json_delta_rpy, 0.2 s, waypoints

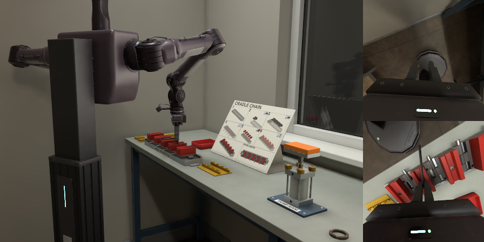R 423 -121 100, 0 0 -100, 81 59 0, 4. L 285 370 141, 0 0 -100, 57 -82 0, 26. Base. Camera -977 -970 471, 85 50 -17, 51 -86 0

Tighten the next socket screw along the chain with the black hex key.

{"right": {"position": {"x": -0.4, "y": 0.6, "z": -1.1}, "rotation": {"roll": 0.0, "pitch": 0.0, "yaw": -0.1}, "grip": 0.00}, "left": {"position": {"x": 0.1, "y": -0.1, "z": 0.0}}, "base": {"forward": -0.1, "left": -0.2, "turn_left": 0.0}}
